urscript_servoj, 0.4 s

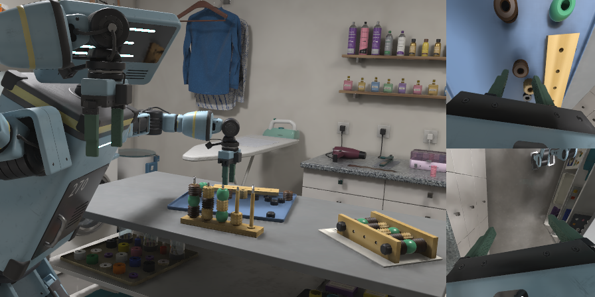R joints 40 122 19 118 134 -100 34, 308 -379 1193, 0 0 -100, 0 100 0, 110. L joints 105 87 -80 81 90 -88 -23, 416 640 915, 0 -1 -100, 30 95 -1, 50. Torso joints 406. Base. Camera 644 -1252 1338, -13 98 -15, 99 14 4
servoj([0.6994, 2.1363, 0.3257, 2.0590, 2.3446, -1.7527, 0.5905]) # right
rq_move(0) # right
servoj([1.8402, 1.5125, -1.4012, 1.4176, 1.5727, -1.5418, -0.4030]) # left
rq_move(140) # left
set_torso([0.406])
set_base([0.000, 0.000, 0.0000])

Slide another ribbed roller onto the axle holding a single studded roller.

servoj([1.8281, 1.5115, -1.4069, 1.4167, 1.5721, -1.5225, -0.4023]) # left
set_base([0.000, 0.000, 0.0003])
